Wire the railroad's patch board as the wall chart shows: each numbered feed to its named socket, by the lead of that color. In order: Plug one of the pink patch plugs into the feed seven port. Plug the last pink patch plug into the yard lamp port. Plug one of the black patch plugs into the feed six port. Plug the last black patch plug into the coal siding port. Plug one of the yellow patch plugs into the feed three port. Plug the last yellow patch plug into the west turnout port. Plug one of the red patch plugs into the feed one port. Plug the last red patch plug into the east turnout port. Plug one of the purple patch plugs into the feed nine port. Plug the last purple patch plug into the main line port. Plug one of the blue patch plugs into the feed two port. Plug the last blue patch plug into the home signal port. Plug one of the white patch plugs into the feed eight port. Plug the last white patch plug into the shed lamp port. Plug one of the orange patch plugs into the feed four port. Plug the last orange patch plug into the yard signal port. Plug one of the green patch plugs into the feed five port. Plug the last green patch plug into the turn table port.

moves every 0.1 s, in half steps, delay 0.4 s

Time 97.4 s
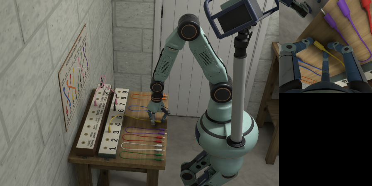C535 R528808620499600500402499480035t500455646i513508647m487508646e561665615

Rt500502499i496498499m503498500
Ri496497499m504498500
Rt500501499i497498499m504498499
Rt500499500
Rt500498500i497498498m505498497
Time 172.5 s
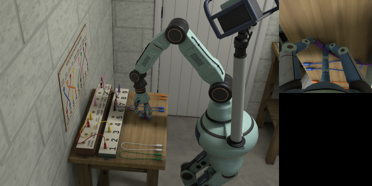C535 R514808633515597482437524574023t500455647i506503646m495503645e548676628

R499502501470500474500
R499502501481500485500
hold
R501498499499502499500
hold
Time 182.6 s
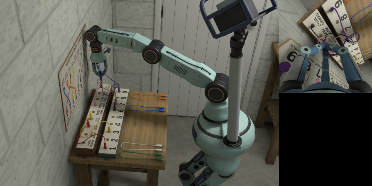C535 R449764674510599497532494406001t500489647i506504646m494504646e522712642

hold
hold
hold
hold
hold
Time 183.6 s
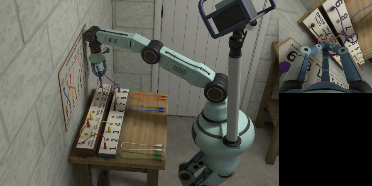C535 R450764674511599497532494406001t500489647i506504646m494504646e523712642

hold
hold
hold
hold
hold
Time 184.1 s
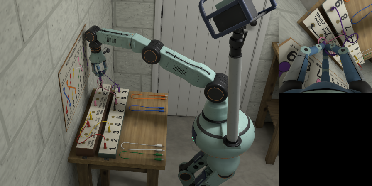C535 R450764674511599497532494406001t500489647i506504646m494504646e523712642

R503494500
R506486500
R507480501500504500500
R509480503500510500500
R510484507500528503500
R511492511500548503500
R516498515500564503500
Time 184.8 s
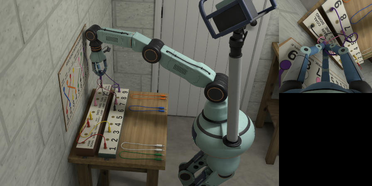C535 R451762674510599497532494405001t500489647i506504646m494504646e524710642

R516502518500570506500
R513504515500562506500
R511512511500546503500
R504526507499526501500
R500540503
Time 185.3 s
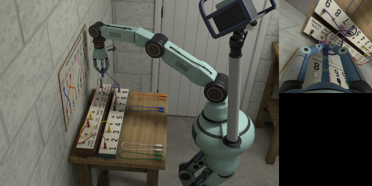C535 R454760676507600494500494400001t500489647i506504646m494504646e528703643

R500556500
R501562499500500500500
R500558500
R500548500
R499536499
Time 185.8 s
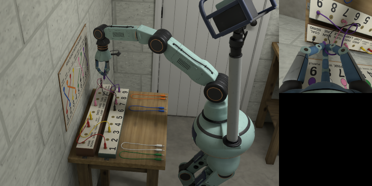C535 R456767678502600492465493407001t500489647i506504646m494504646e531697644

R496524496
R490518493
R484512490
R481506488
R481504485
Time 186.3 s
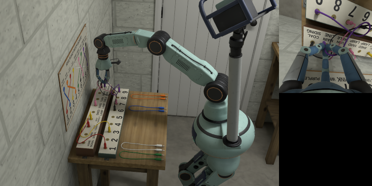C535 R456780678502600492465493407001t500489647i506504646m494504646e530700644

R483502486
R484500490
R489500495
R496502496
R499500499
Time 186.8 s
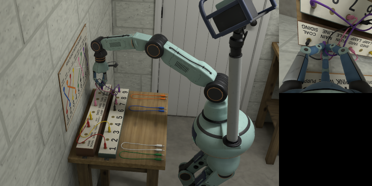C535 R451782675502600492465493407001t500489647i506504646m494504646e527704643

hold
hold
hold
R497504500501500501500
R494508500
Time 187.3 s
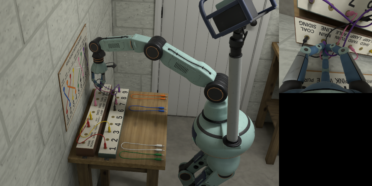C535 R449782674502600492465493407001t500489647i506504646m494504646e526706643

R493510499
R494510500
R494510500
R496508499
hold
R500502500
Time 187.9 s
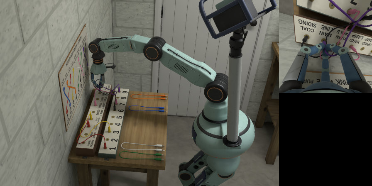C535 R448784674501600493465494407001t500489647i506504646m494504646e525708643

hold
hold
Rt500503499i499499500m501499500
R500506500t500507497i495497497m506497497
R500510500t500511495i491494494m510494494
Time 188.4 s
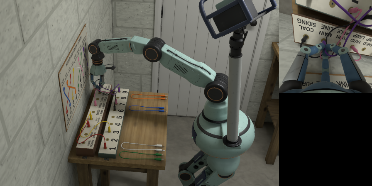C535 R448785674501600493465494407001t500489647i506504646m494504646e525709643

R500512500t500514493i488492492m513492491
R501514501t500514492i486491491m514491490
R503514500t500515492i485490490m515490490
R501516499
R501520499
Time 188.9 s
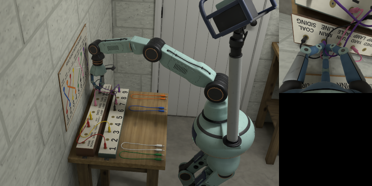C535 R448786674501600493465494407001t500489648i505504646m494504646e525709643

R501520501
R503522500
R501526499
R501530499
R500502500499500499500
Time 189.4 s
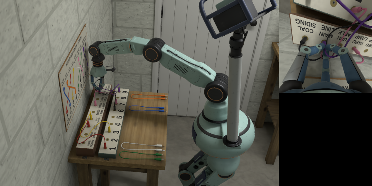C535 R448788674501600493465494407000t500489647i505504645m495505646e525709643

R500500500
hold
hold
hold
hold
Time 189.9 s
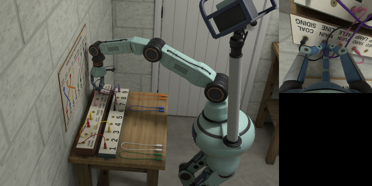C535 R448788674500600493465493407000t500490647i504505646m495505646e525709643

R501500499501500499500
R501498499
hold
R503498500
hold
hold
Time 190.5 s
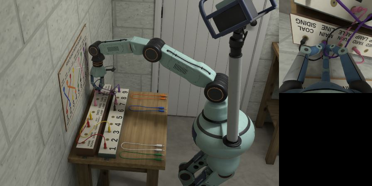C535 R448788674501600493465494407000t500490647i504505646m495505646e525709643

Rt500498499i503502500m498501500
Rt500496499m496502500
Rt500495499i504502500
Rt500495499i504502500m496502500
Rt500495499i505503501m496502500
Rt500495499i505502501m496502500
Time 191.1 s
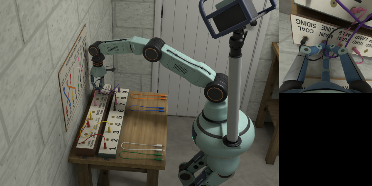C535 R448788674501600493465494407001t500489647i504505646m494505647e525709643

Rt500493500i504501501m497501500
Rt500492501i503499501
Rt500491501
Rt500491501
Rt500491501m499500501
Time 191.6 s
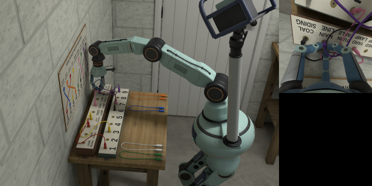C535 R448788674501600493465494407014t500481645i510509646m489508646e525709643

Rt500491501
R500498500t500491500
R499490499499500499500t500491500
R499478499t500492499m499500500
R500458500t500495500
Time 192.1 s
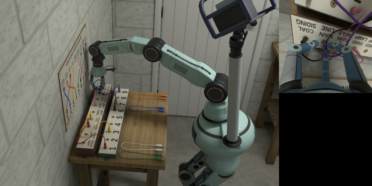C535 R448788674501600493465494407025t500468647i513508647m488508646e525709643

R501436501
R501420501
R503416500499502499500
R513428496500508497500
R528452491500514494500
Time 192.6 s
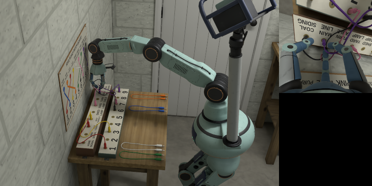C535 R448783674502600493465494407034t500456646i513508647m488507646e525708643

R556482482497526492500
R583510475497538489500
R601524470500544489500
R611530466501546490500
R613532464503546491500
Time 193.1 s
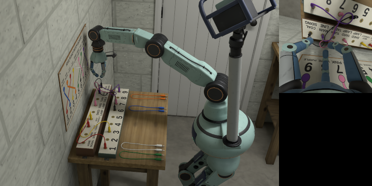C535 R451764673503600493459494409035t500455647i513508647m487508647e528701642

R615532464504546493500
R615532464504546496500
R618534464506548497500
R615534464506546497500
R615534464507546498500
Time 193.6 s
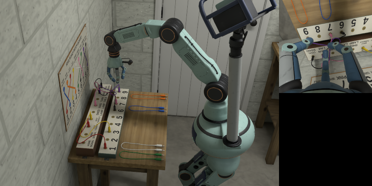C535 R474769665507599490430498429035t500455647i513508647m487508647e545677634

R614532463507546501500
R614532463507546501500
R606538466506544503500
R591546472506540503500
R566552478504530501500
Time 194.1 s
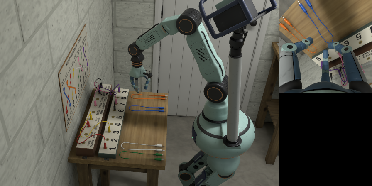C535 R508779655504600493405502470035t500455647i513508647m487508647e564662626

R538556487503518500500
R517556497501508501500
R504548504
R500534506500502500500
R500522506
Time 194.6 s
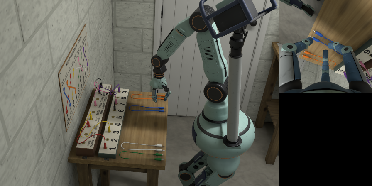C535 R534790646499600499400499508035t500455647i513508647m487508647e576656620

R500510503
hold
hold
R500510500
R500520497
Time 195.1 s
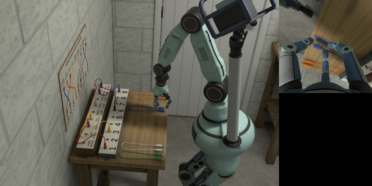C535 R536801646499600499401499513035t500455647i513508647m487508647e567660625

R500524497501500499500
R500524500
R500518500
R500512500
hold
